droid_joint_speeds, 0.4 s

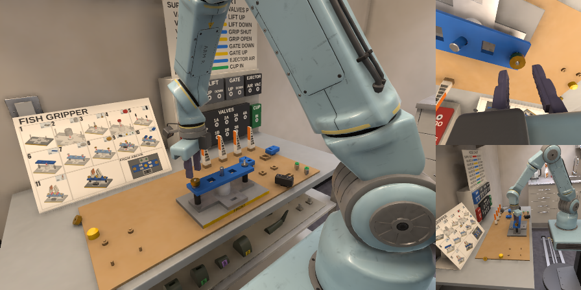R joints -39 24 -33 124 10 43 129, 448 83 136, 0 0 -100, -52 86 0, 32. Torso joints 515. Base. Camera -29 343 410, 76 -53 -37, -59 -80 -6

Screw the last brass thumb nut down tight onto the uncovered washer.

[-0.02, 0.00, 0.00, 0.00, -0.01, 0.00, 0.02, 0.55, 0.000, 0.000, 0.026, 0.000]
